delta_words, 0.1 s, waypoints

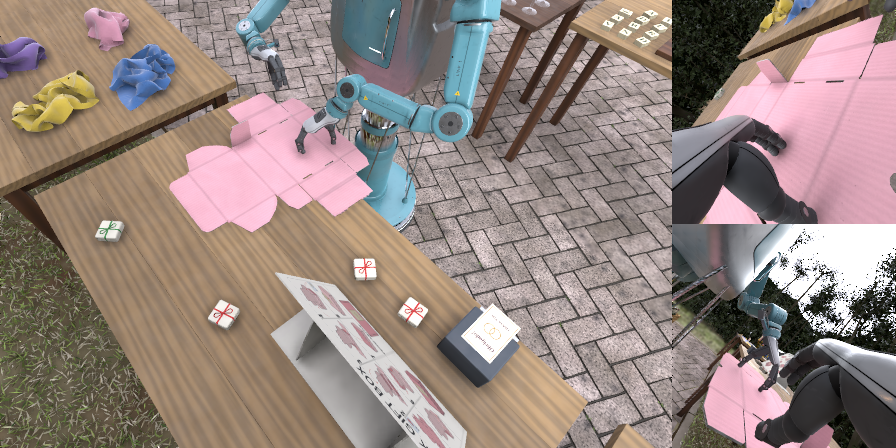R -149 816 1082, 33 70 -63, 34 -71 -62, 63, tips 15 8 125, 21 86 125, 4 85 125. L -18 868 868, 7 100 1, 96 -7 26, 83, tips 15 2 124, 21 -96 125, 4 -96 125. Base. Camera 1669, 4 83 55, 100 -4 0

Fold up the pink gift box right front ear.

R right 18 down 45 away 9 cw 1 close 1t500499499i500500500m500501500 L right 2 down 7 away 1 tipright 1t500499500i500499500m501499501 B500500500
